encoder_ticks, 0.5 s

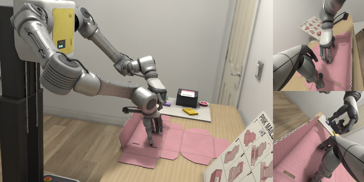R joints 53 53 -74 102 81 -35 -39, 614 -141 15, 20 2 -98, 3 100 3, 104, tips 9 -11 132, 25 112 135, 6 113 135, -11 113 131. L joints 37 29 -52 113 31 -63 28, 594 -12 93, 8 -13 -99, -69 70 -15, 27, tips 15 -20 123, 17 -81 124, 7 -47 80, -11 -44 71. Torso joints 811. Base. Camera 753 -1254 559, -19 94 -30, 97 23 9
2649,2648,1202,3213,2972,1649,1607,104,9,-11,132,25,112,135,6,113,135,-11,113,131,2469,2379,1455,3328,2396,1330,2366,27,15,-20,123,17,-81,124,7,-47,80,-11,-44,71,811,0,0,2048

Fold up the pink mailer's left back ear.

2649,2637,1193,3198,2966,1642,1609,93,10,-6,133,25,111,136,7,113,136,-11,114,131,2584,2460,1438,3117,2855,1520,1924,28,14,-21,123,16,-81,124,7,-47,80,-10,-44,71,810,0,0,2048
